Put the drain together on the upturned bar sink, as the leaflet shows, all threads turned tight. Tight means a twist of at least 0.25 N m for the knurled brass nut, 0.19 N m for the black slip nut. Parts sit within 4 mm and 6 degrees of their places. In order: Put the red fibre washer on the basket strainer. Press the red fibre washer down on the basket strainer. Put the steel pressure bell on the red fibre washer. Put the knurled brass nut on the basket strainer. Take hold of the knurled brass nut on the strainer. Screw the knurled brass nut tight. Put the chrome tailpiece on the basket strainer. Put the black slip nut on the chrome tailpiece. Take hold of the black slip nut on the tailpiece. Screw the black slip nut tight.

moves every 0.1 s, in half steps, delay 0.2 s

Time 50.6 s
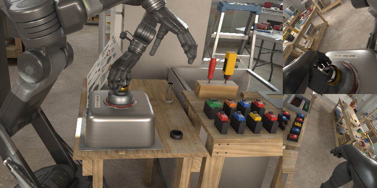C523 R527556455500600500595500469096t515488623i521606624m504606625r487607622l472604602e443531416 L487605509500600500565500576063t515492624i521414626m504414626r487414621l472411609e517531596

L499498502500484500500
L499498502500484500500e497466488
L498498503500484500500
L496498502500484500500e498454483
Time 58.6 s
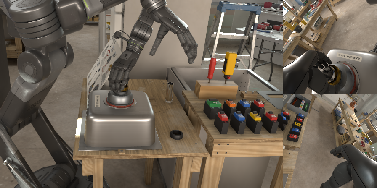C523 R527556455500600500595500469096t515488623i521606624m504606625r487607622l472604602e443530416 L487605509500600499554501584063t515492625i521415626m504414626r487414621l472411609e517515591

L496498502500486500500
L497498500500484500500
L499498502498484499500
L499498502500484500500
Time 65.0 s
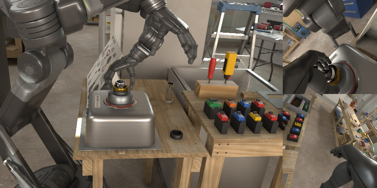C523 R527556455500600500595500469096t515488623i521606624m504606625r487607622l472604602e443530416 L488606509500600500600500501064t515493624i521414625m504414626r487414622l472412609e515538577

L496498499500382500500e508438569
L496496499497414500500e505430536
L497496500497450500500e503440510
L497498500499476502500
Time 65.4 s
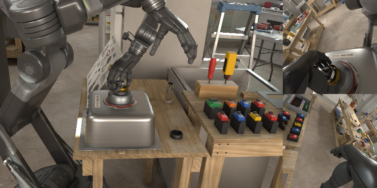C523 R527556455500600500595500469096t515488623i521606624m504606625r487607622l472604602e443531416 L488606509500600500569500572064t515493624i521414625m504414626r487414622l472412609e517533595

L499500502500484500500e501470496
L496496502500486500500
R498496503 L497496500498486499500e498462486
L497498500500484500500
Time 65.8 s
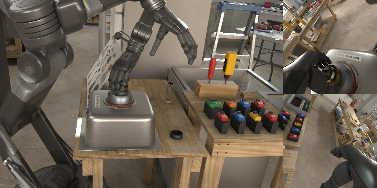C523 R527556455499600500595501469096t515488623i521606624m504606625r487607622l472604602e443530416 L487606509500600499555501584064t515493624i521414625m504414626r487414622l472412609e517524596

L499498502500484500500e496458479
L499498502500484500500
L498498503500486500500e493450472
L490498500500486500500e486436449
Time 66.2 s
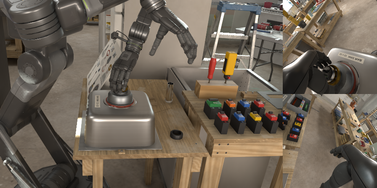C523 R527556455500600500595500469096t515488623i521606624m504606625r487607622l472604602e443531416 L487605509500600499546501589064t515493624i521414625m504414626r487414622l472412609e517517593

L484498498499488502500e472408418
L493502502500486500500e453394394
L506496502500482500500e455416418
L510496500500482497500e473456457
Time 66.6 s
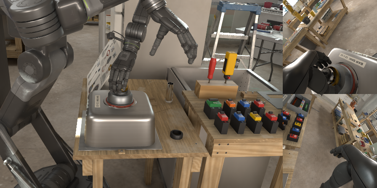C523 R527556455499600500595501469096t515488623i521606624m504606625r487607622l472604602e443530416 L485606508499600499538501593064t515493624i521414625m504414626r487414622l472412609e514504584

L502498501500482500500e493490490
L501498506500478500500e500498500
L502498504500474500500e498498496
L499498502501472498500e494494491
